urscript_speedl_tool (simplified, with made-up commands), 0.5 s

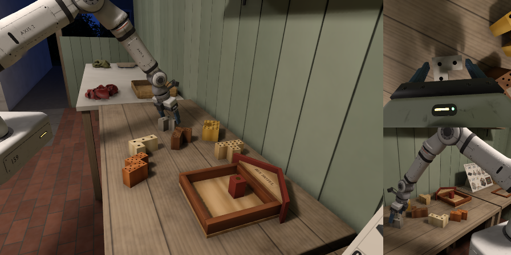R -86 404 1026, 23 93 29, 78 0 -62, 91. Camera 459, 2 40 92, 100 -4 0

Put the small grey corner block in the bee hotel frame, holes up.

speedl(in_tool([0.000, 0.000, 0.000, 0.00, 0.00, 0.00]), a=5)
rq_move(110)
